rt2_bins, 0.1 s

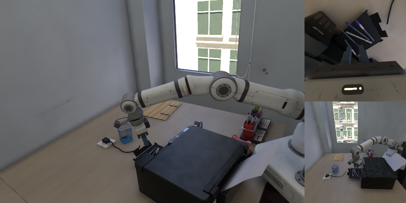R 339 647 174, 8 -22 -97, 100 0 8, 21. Base. Camera -523 786 785, 88 -19 -43, -26 -96 -9

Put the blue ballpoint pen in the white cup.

0 128 129 124 132 125 91 207 128 128 128
